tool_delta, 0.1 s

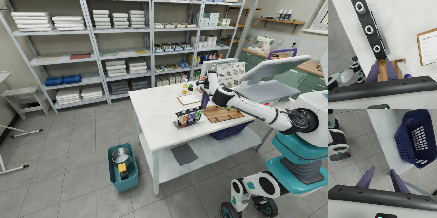R 1112 882 801, -16 93 33, 18 -30 94, 60. L 330 624 869, 0 100 0, -23 0 97, 23. Base. Camera 1610, 2 61 79, 100 -3 0

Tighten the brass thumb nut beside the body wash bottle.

L500500500500500550497 B500500500
